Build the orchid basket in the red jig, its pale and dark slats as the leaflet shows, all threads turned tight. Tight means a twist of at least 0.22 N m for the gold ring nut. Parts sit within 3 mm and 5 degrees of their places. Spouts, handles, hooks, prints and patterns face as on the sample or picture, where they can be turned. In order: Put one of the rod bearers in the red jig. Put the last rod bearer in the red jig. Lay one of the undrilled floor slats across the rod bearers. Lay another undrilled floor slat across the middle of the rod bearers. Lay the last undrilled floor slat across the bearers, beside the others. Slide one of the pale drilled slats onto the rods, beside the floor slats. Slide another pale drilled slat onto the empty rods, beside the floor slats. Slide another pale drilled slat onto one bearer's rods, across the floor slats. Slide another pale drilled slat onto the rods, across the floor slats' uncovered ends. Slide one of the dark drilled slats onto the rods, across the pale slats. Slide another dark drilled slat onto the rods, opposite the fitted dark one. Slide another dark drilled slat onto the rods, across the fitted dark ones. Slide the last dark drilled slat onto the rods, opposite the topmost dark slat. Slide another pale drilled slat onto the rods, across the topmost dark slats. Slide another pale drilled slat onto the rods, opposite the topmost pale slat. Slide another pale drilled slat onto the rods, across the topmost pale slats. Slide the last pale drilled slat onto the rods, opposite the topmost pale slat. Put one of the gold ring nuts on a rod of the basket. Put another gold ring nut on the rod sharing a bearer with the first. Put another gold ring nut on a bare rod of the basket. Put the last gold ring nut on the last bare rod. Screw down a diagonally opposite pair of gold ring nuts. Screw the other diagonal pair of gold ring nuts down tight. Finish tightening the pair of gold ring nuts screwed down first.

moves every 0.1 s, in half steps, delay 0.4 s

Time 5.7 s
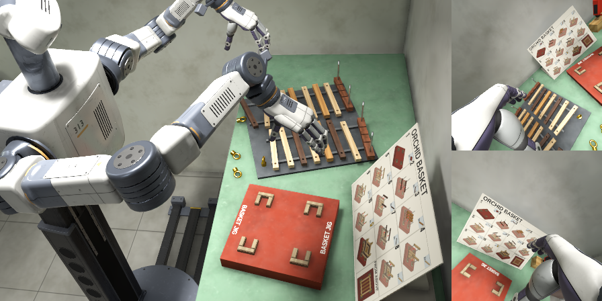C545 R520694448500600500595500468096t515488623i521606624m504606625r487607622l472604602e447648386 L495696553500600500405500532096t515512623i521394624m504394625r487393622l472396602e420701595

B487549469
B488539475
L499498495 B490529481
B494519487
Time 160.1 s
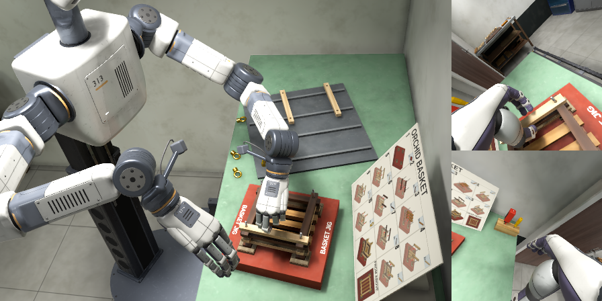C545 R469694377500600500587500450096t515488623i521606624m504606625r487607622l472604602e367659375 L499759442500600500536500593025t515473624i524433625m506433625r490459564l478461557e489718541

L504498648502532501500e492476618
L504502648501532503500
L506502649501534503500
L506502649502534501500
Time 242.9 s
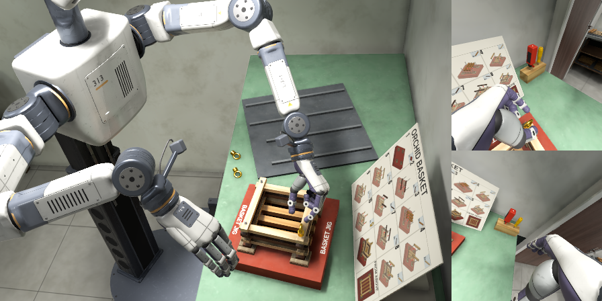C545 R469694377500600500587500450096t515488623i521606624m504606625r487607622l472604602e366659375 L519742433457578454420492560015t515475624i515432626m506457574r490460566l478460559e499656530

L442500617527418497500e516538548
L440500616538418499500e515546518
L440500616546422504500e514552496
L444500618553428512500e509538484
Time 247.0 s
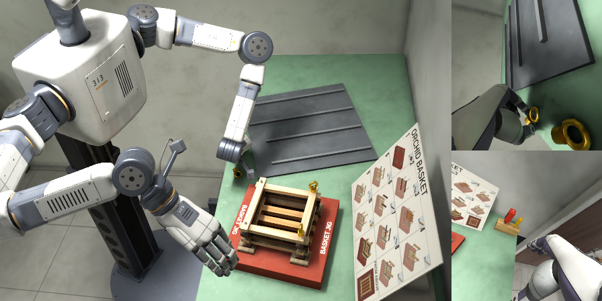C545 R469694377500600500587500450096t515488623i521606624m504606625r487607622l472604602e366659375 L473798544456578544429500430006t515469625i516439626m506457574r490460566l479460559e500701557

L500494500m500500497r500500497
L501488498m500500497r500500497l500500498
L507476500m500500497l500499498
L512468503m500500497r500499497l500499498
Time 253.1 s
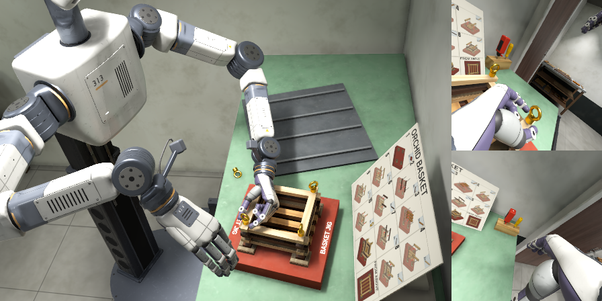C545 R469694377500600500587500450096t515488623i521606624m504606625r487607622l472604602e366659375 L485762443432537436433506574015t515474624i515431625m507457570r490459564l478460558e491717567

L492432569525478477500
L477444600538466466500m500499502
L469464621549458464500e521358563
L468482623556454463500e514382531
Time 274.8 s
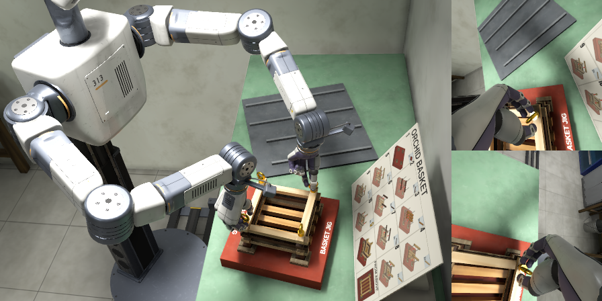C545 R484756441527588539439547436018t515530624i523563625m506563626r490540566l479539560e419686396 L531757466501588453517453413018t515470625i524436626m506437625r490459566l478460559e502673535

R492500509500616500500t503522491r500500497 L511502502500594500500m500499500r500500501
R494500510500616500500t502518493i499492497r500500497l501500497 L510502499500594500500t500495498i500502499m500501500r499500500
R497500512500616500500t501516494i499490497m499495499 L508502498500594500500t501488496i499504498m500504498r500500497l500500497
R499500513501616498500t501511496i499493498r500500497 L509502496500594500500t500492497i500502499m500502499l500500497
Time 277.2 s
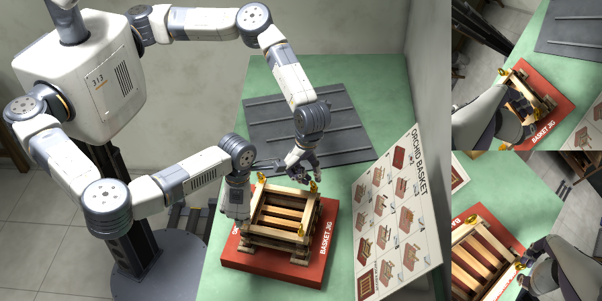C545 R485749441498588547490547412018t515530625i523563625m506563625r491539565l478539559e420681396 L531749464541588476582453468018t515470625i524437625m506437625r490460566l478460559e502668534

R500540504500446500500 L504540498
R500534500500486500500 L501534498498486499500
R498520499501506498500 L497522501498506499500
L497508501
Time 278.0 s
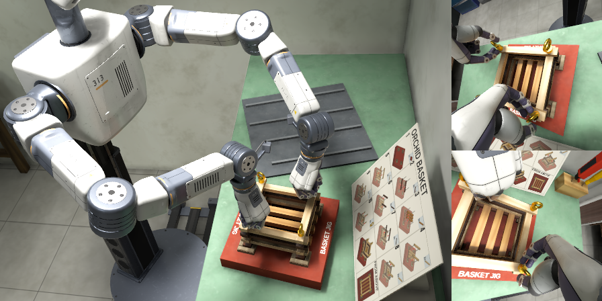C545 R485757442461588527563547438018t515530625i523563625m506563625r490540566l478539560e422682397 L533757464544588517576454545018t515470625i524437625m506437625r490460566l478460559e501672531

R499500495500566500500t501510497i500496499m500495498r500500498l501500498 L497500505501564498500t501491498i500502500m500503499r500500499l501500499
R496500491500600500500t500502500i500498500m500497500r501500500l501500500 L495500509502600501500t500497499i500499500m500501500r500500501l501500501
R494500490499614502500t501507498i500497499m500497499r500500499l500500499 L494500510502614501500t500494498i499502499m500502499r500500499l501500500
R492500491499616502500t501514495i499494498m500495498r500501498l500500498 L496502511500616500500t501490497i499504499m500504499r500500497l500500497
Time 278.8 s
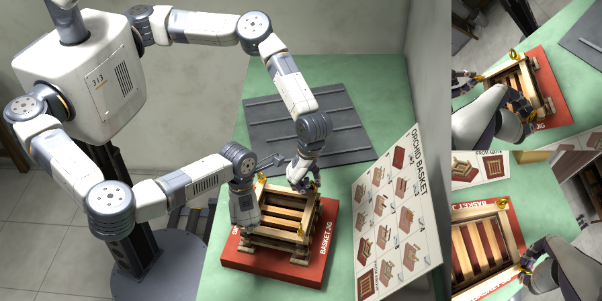C545 R485757442482588544521547414011t515534624i523560625m506560625r490540565l479539559e421684397 L532757464546588492588453498013t516466624i523437625m506439625r490460566l479461559e502673532

R488500500500616500500t500508497i500496499m500497499r500500497l500500498 L507502508500616500500m500501500r500500497l500499498
R489502503502616501500t500506498i500498499m501499499l500500498e494518499 L509502508500616500500t501491497r500500497l500500498
R492502507502616501500t500504499i500500499m500501500r500501497l500500498e492516498 L510502506500616500500t501492498i500505499l500500498
R493502508500616500500t500502499i500501500l500501498 L511502504500616500500t501494499i500504499m500499501r500499498l500499498
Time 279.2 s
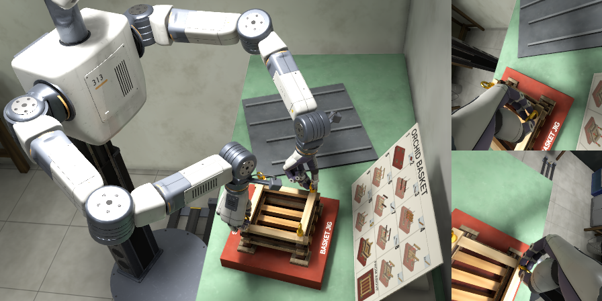C545 R484757441522588542448547429005t516538623i523558624m505558624r490540561l479540555e419688397 L531757465523588459556454431007t515462623i523438625m506443623r490460561l479460555e502673534

R494500510500616500500t500501500m500501501r500501499 L512502503500616500500t501495499i500502499m500498501
R496500511500616500500t500503499i500499500m500499500r499501500 L513502501500616500500t500496499m500497501r499498499
R497500512501616498500t500506498i500498500m500497499 L513502498500616500500t500497499i500500499r499499501l500500501e499492502
R500502512501616498500m500497499r500501499 L511500497500616500500t500498499i500499500m500498501r500499502l500501502
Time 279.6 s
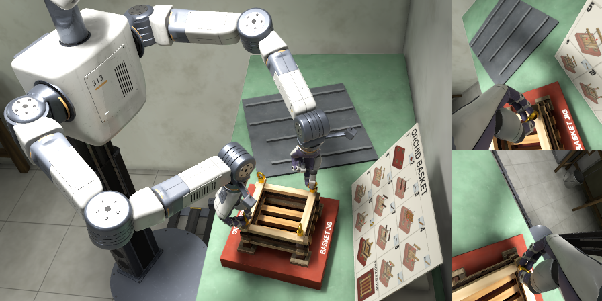C545 R483757441544588515413546486006t515537623i523558624m506559624r490541558l479540553e418691396 L531757466488588455491454412007t515464624i523439625m506444623r490460558l479459553e502673535

R502500513500616500500r500501499 L510500494498616499500t500499500m500498501r500500503l501501503
R502498508t500502500m500499500 L506498497m500499500r500500501l500500501
R502494501500494500500t500499500i500500499m499500500r500499501 L503494502498494499500t499499500i500501500m500501499r500500498l500499499
R499484495501424498500t500498500i500503500m500502500 L496484507500424500500t499501500i500499500m500499500r500500498
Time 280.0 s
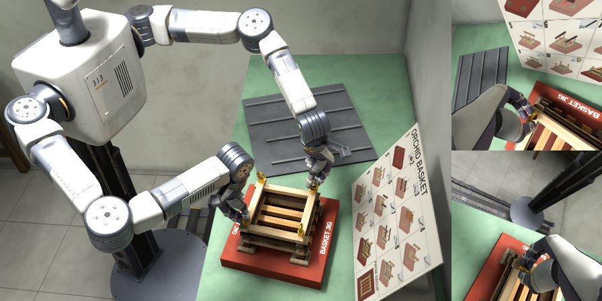C545 R482757441544588483423546544007t515536623i523558624m506560624r490542557l478541552e417695397 L532757467462588473438454437010t516465624i523440624m506441624r490458557l478458552e502672535

R497472489500388500500t500498500i500502500 L492472507500388500500i500501500m500499500
R500466488500378500500 L488466505500378500500r500500499l500500499
R503468488500376500500 L487466502500376500500t500502500i500501500m500499500r500501502l500501501
R507478488500376500500t500499500 L487476499500376500500i500499500m500498500r500500503e499484497
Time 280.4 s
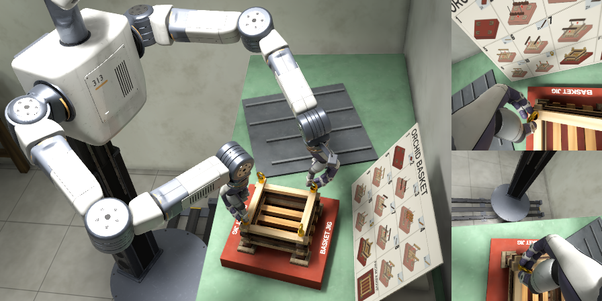C545 R482756442535588469445546569008t515536624i524559624m506560625r490542557l478541552e416697397 L533756467455588489419454465012t516467625i523439625m506440624r490458558l478459553e502672535

R509488489500376500500t500497500i500501500m500501500r500500502l500499504 L489488496500376500500t499502500i500498501m500498501r500500504l501502503e499492495
R511498493500376500500t500497501i500502501r500501504l500499503 L490498494500376500500r500500502l501501503e499500490
R513498494500376500500t500497501r500499506 L491500492500376500500r500500502e499504490
R513502498500376500500i500502501m500501501l501498503 L492502491500376500500r500500502l500500502e498504492
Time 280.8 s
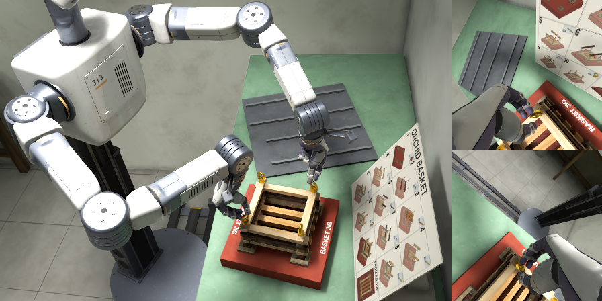C545 R483751441547588499413547517012t515534624i523560624m506562625r490541558l478541552e417691395 L532751467473588462461454420013t516468625i523439625m506439624r490459558l478459553e503669537

R512500500498376499500r500498503 L494500490500376500500e498502492
R512500503498376499500r500500502l501499503 L497500489500376500500r500500502l500500502e497498494
R511500504500376500500r500500502 L500500488500376500500i500499500r500500502
R510500506500378500500 L503500488498378499500l500500502
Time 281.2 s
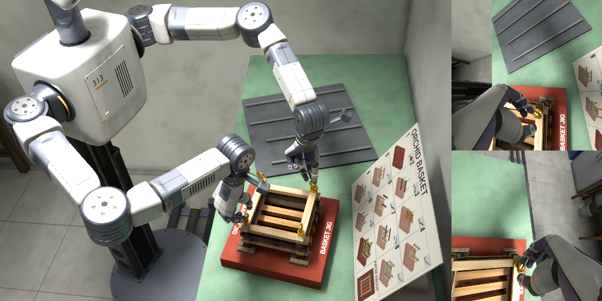C545 R484749440530588537434547441016t515531624i524562625m506563625r490541563l478540555e418686395 L531749465515588456540454421017t515469625i523437626m506437625r490459562l479460556e502668535

R509500508500376500500l500500501 L504500489498376499500r500501501
R508508509498382499500l500500501 L505508491500382500500r500501501
R504526509498392499500 L507526492500392500500
R500538507500424500500 L503538495500426500500
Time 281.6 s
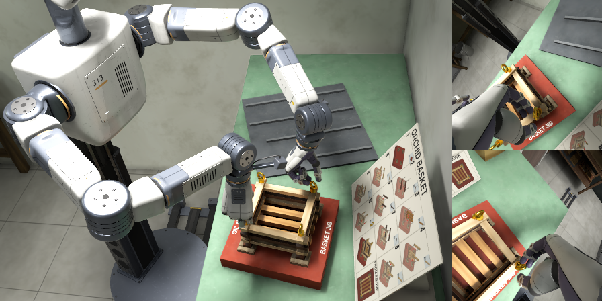C545 R485749441493588547499547412018t515530624i523563626m506563626r490540566l479539558e420683396 L532749464543588481585453476018t515470625i523437626m506437625r490459565l478460558e502668533

R499538502500470500500 L501538498498470499500
R500528500500500500500 L500526500500500500500
R500514500500508500500 L499514502500508500500
hold
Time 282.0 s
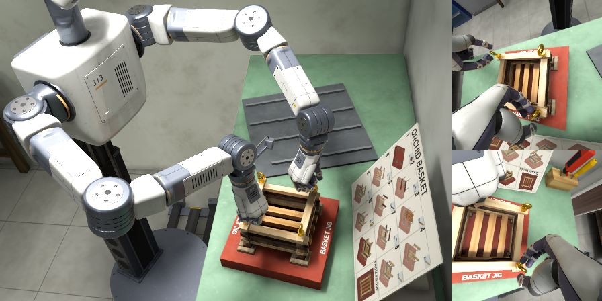C545 R485752442463588529560546435018t515530624i523563626m506563626r490540566l479539559e421681397 L533753464545588516578453541018t515470625i523436626m506437625r490460566l478460559e501669532

hold
hold
R498500496500544500500t500501500i500499500m500499500 L498500503500542500500t500498500i500501500
R496500491500586500500t501508498i500496499m500496498r500500499 L496500507500586500500t500493498i500503499m500503499l501500499
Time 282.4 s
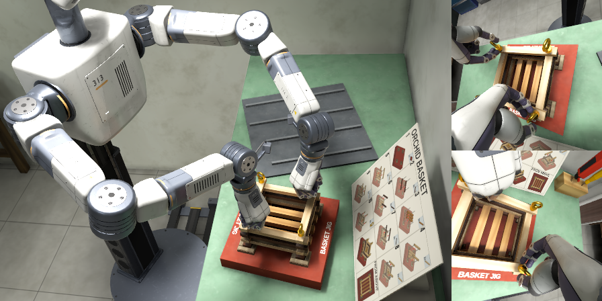C545 R485757442462588527563547438018t515530624i523563626m506563626r490540566l479539559e421684397 L533757464544588517576453544018t515470625i523436626m506437625r490460566l478460559e501672531

R493500489500612500500t500501500i500499500m500499500r500501500 L494502510500612500500t500498500i500501500m500501500l501501500
R492500491500616500500t500507498i500497499m500496498r500500499l500501499 L494500510500616500500t500494498i500503499m500503499
R491500492500616500500t500506498i500498499m500497499r500500498l500501498 L496502511500616500500t501489497i499505499m500504499r500500497l500500498e502498504
R490500494500616500500t501510498i499496499m500496499r500500497l501500497 L500502512500616500500t501485495i499507498m500506498l501500497
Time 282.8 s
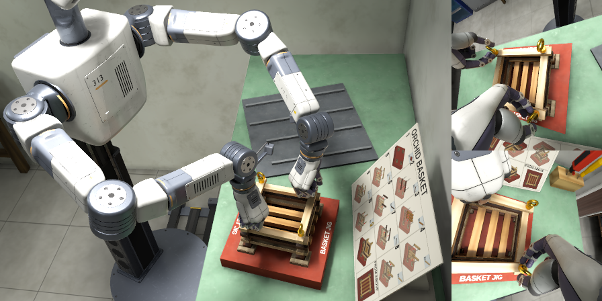C545 R485757442467588534551547428017t515531624i523562626m506563626r490540566l479539559e421684397 L532757464546588510583453531017t515469625i523437626m506437625r490460566l478460559e501672531

R489500496500616500500t501508498r500500497l501500497 L503502511502616501500t501487496m500504498r500500497
R488500497500616500500t501509498i500497500m500496499r500500497e494514499 L504502509502616501500t501490497m500502499r500500497l501499497
R488502500500616500500t501509497i500497499m500495498r500500497l500500498 L507502508500616500500t501494499i500505499r500500497l500500498
R490500501502616501500t500505498i500499499m500497499r500500497l500500498 L508502507500616500500t501495499m500499501r500500497l500500498
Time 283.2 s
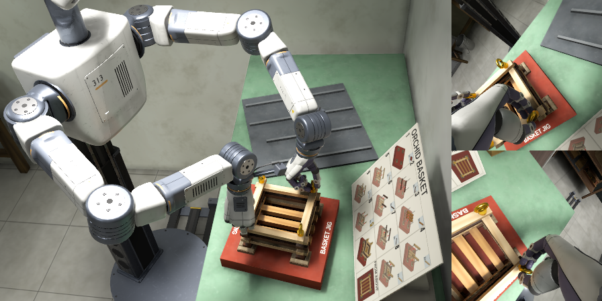C545 R485757441500588547487547413010t515535624i523559624m506560624r490540564l479539558e420687397 L531757465540588475581453465010t515465624i523439625m506441624r490460564l479461558e502673533

R491500504502616501500t500504499r500500497l500501498 L510502506500616500500t501497499i500504499m500498501r500500497l500500498
R492500507500618500500t500501500i500501501m500499500r500501498 L511502504500618500500t501498499i499502499r500499498
R492500509500616500500 L512502503500616500500t500498500m500498501l500499499
R494502510500616500500r499501501l500500501 L511500502500616500500t500498500i500501500m500498501r499498501l500499501
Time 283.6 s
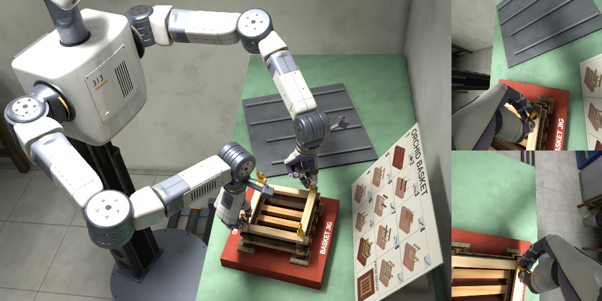C545 R484757441533588534430547446006t516537624i523557624m507559624r490540561l479539555e418690396 L531757466511588454534453418007t515464624i524439625m506444623r490460561l479461555e502672534

R497502512500616500500 L510500499500614500500i501500500r499499502e500494504
R499502513500616500500t500502500r500500502l500500502 L511500497500616500500t500498499r500500503l500500502e500494500
R502500513501614498500t500501500r500500502 L510500494498616499500m500499500l500501502
R503500511501602498500m500499500 L508500493498604499500t499499499
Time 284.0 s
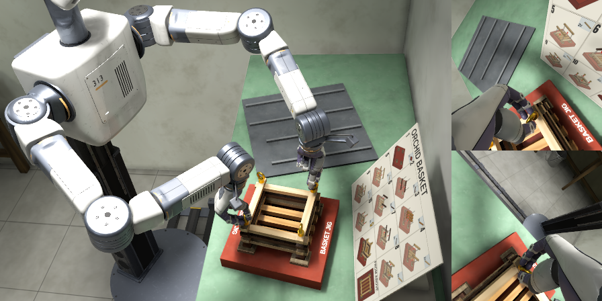C545 R483757441547588501412547511008t515535624i523558625m507559625r490541558l479540553e417695397 L532757467475588460466454418010t515466625i523440625m506441624r491459558l479460553e502673535

R502496504500536500500t500501500m500499500r500500499 L503496499500534500500t500499500r500500499l500500499
R500488496500458500500t500499500i500501500m500501500l500500499 L497490505500456500500t500501500i500499500
R499478490500402500500t500497500i500504500m500503500 L492478507500402500500t500503500i500497500m500497500
R498470487500380500500 L490470506500382500500i500498500m500498500
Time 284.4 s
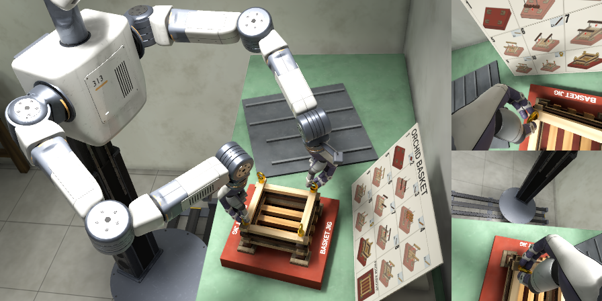C545 R482757442535588468445547569009t515534625i523558625m507559625r490541561l478540555e416699397 L533757467454588488419453465012t516467624i524440625m506440625r490459561l478460556e502672535

R501468487500376500500 L487466502500376500500m500498500r500500501l500500501e500478500
R504472486500376500500 L488472500500376500500t499501500r500500502l501501502e499480502
R507482488500378500500i500501500r500500502l500500501 L489482498500376500500i500499500r499499503l501501504e499488497
R509494492499376502500t500499500r500500504l500500502 L490492497500376500500t499500500r499500503e500498493
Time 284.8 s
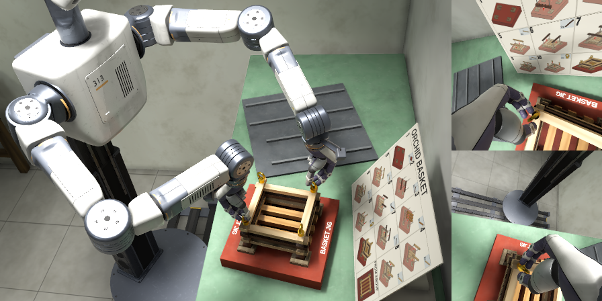C545 R482754441543588479428547551013t515533625i523561625m507561625r490541560l478540554e416698397 L532754467460588476432453443016t516469624i524438625m506438625r490459560l478460554e503671536

R512500495499376502500r500499504 L490500494500376500500r500500502e498500492
R513500498499376502500m499501500r500499503l500500502 L492500491500378500500r500500502l500500502
R513498498500376500500r500500502 L493500492500376500500r500500502
R512500500500376500500r500500502l500500502 L494500490499376502500
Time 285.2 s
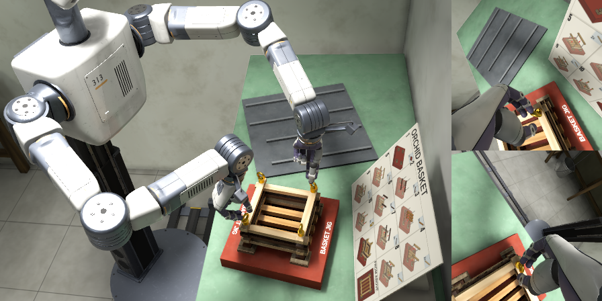C545 R483749440546588513412547490016t515531625i523562625m507563625r490541560l478540554e417691395 L531750466486588455487453413018t515470624i524437625m506437625r490459562l479461557e503668536

R511500502500376500500 L497500489499376502500r500501501
R510500506500376500500l501499502 L501500487500376500500
R511500509500376500500 L504500489500376500500
R510504510500378500500 L504504489500378500500
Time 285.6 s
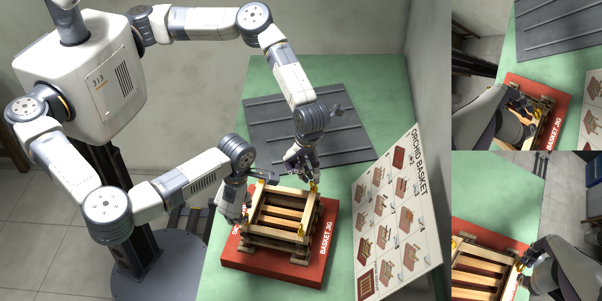C545 R485749441517588544456547424017t515531625i523563625m506563625r490540565l478540557e419687396 L531749465528588462562453437018t515470624i524437625m506437625r490459565l479461560e502668535

R506518510500388500500 L507518492500388500500e495494488
R502532508500404500500 L506532494500406500500e495504488
R500538504 L504538498
R500534500501488498500 L500534500500488500500
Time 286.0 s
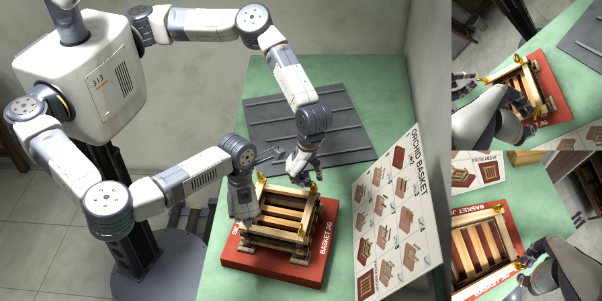C545 R485750442479588542526547416018t515531625i523563625m506563625r490540566l479539559e420683396 L532750464547588495588453504018t515470624i524437625m506437625r490460566l479461560e502668533

R500520500 L499520502
R498508499500506500500 L500508500498506499500
hold
hold
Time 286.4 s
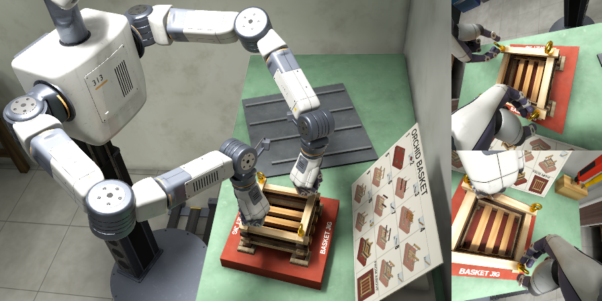C545 R485755442460588526565547440018t515531625i523563625m506563625r490540566l479539559e421683397 L533755464543588519575453547018t515470624i524437625m506437625r490460566l479461560e501669531

hold
L500500500
hold
R502500501
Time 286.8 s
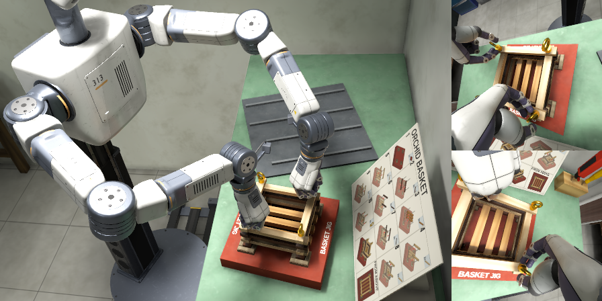C545 R485757442461588527563547438018t515531625i523563625m506563625r490540566l479539559e421685397 L533757464544588517576453544018t515470624i524437625m506437625r490460566l479461560e501671531

hold
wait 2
R499500495500544500500t500501500m500499500 L496500502500542500500t500497500i499503501m500503501
R496500491498586499500t501508498i500497499m500497499r500500499 L493500508502586501500t500495499i499501500m500501500r500500499l500500499
R493502489498612499500t500503500i500497500m500497500r500501500 L492500509502612501500t500497500i500503500m500502500r501500500l501500500
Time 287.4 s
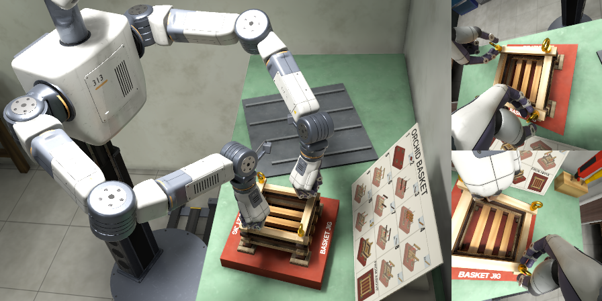C545 R485757442461588527563547438018t515531625i523563625m506563625r490540566l479539559e421685397 L533757464544588517576453544018t515470624i524437625m506437625r490460566l479461560e501671531

R492502491500614500500t501510497i500496499m500496498r500500499l500500499 L496500511500614500500t500495499i500502499m500502499
R491502492500616500500t502518494i499493498m500492497r500500497l500500497 L498502511500616500500t501490497i500505499m500505498r500500498l500500498
R491500492500618500500t502520492m500492496l501500497 L500502512500616500500t501486495i499507498m500506497r499500497l500500497
R490500494500616500500t501515494i499495498r500500497 L501502510502616501500t501490497i499505499m500503499l501500497
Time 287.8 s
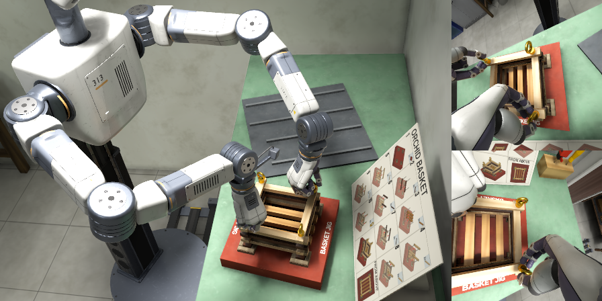C545 R485757442474588539537546420013t515533624i523561625m506562625r490540566l479539559e421686397 L532757464547588501587453515015t515468624i523438625m506439625r490460566l478461559e501672531

R489500496500616500500t500512496m500496499r500500497l501501498 L504502509500616500500i499506498m500501500r500500497l501499497
R488500500500616500500t500510497l500500498 L507502508500618500500m500501500r500500497e502492501
R489500503501616498500t500509497i500496499m500498500r500500497l500500498 L508502507500616500500t501494498i499505498l500500498
R490502506501616498500t500507498i500498500m499500500r500500497l500500498 L509500505500616500500t501495499i499504499m500500501r500500497l500500498
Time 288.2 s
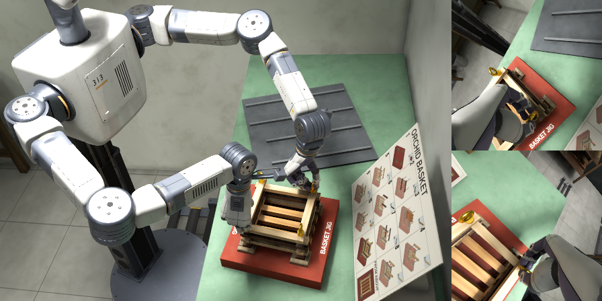C545 R485757441509588546470546416004t516538623i523558624m506558623r490540563l479539557e419689397 L531757465534588468573453450007t515464623i524439625m506444623r490460564l479461557e502673533

R492502507503616499500t499501500i500501501m500502501l500501498 L510500503500614500500t501496499i499503499m500499500l500500498
R494502510502616501500t499500500m500503501r499501499 L512502503500616500500t501497500m500498501r500499498l500499498
R496502511500616500500t499500500i500502500r499502500l500501500 L513502501500616500500t500498500i500502500
R497502512500616500500t500502500i501500500m500499500l500500501 L512502500500616500500t500498500m500498501r500498500l500499501
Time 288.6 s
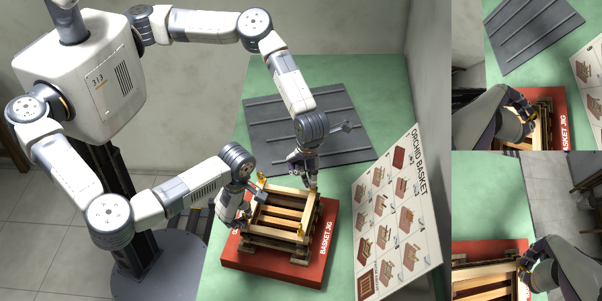C545 R484757440536588530425546453005t516538623i523558624m506557624r490540560l479540554e418694397 L531757466506588453525453415007t515464623i524440625m506444623r490460561l479460555e502672534

R500500512501616498500t500502500r500501502l500500502 L511500497500616500500t500498499i500501500r500499502l500500502
R502500513501616498500r500500502 L509502496500614500500r500500503l500501503
R503500511501602498500t501501499m500499500 L507500495500602500500t499499500i500500499r500501502l500501501
R501496505500534500500t500501500r500500499l500500499 L503496499500534500500t499499500i500501500r500500499l500500499
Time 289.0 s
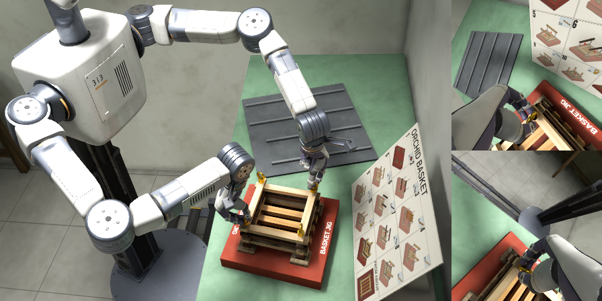C545 R483757441547588497414546520009t515536624i523559625m506561625r490541558l479541553e416699398 L532757467472588463459453422010t516466624i523440625m506443624r490459558l479460552e502672535

R499490497500456500500t500499500i500502500m500502500 L498490503500456500500t499501500i500499500m500499500e502486501
R499478490500400500500t500497500i500503500m500504500 L492478507498400499500t500503500i500497501m500497500e502478501
R498470487500382500500i500502500m500503500 L488468505498382499500i500497500r500500499e501476505
R501466487500376500500t500498500m500501500 L486466504500376500500t500502500m500497500r500500501l500500501e500476504
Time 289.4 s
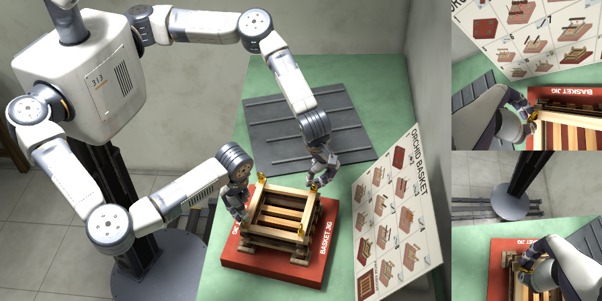C545 R482757442530588464455547576010t515535624i524559625m506560625r490541560l478541555e415703399 L533757467453588495415453475012t516467625i524440625m506442624r490459561l478460555e502673535

R504470486500376500500m500499500 L488472500500376500500i500499500r500500502l501501502
R507484488499376502500t500498500r500500501l500500501 L489482498500376500500t499500500m500498501r500500504l501502503
R510492490499376502500i500501500r500499504l501499504 L490492494500376500500l501502503
R512500495499378502500m500501500r500499505 L491500495499378502500r499500503
